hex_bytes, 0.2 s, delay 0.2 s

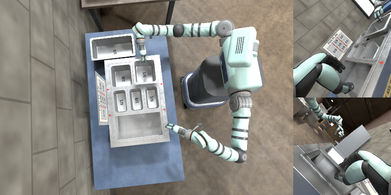R -21 1169 418, 3 84 -54, 11 -54 -84, 0, tips 13 32 104, 19 43 105, 3 44 105. L 146 1087 -25, -36 93 12, 88 38 -30, 38, tips 13 -14 104, 18 -64 105, 3 -64 105. Base. Camera 1349, 0 99 14, 100 0 0

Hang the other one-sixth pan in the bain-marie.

800800800800800800FFF80080080080080080080080080080080080080080080087F800800800800800800800800800800800800
